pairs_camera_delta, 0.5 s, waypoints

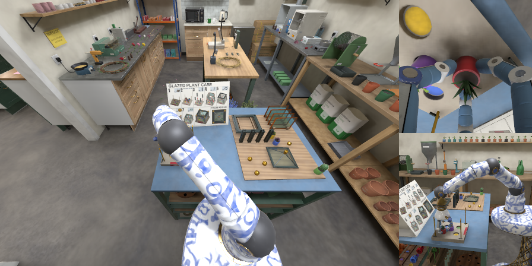R -162 58 829, 5 65 76, -25 -72 64, 28, tips 0 -21 146, 20 12 146, -19 11 146. Base. Head 0 49. Camera 1605, 0 -66 -75

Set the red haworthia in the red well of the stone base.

position x=+0 y=+1 z=+1 grip=-14 thumb thumb_x=+0 thumb_y=+1 thumb_z=+0 index index_x=-1 index_y=+0 index_z=+0 middle middle_x=+1 middle_y=+0 middle_z=+0 | base forward=+0 left=+0 turn_left=+0.0 | head pan=-0.1 tilt=+0.0
